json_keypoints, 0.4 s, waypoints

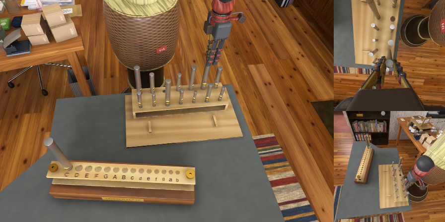R 499 50 230, 0 0 -100, -96 27 0, 22. Camera 1012 -478 860, -49 32 -81, 52 85 2
{"arm": {"points": [499.2, 49.8, 350.0, 519.2, 44.1, 229.9, 478.7, 55.4, 230.0]}}

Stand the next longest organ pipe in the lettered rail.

{"arm": {"points": [500.0, 39.7, 482.0, 509.5, 37.0, 362.0, 490.1, 42.4, 362.1]}}
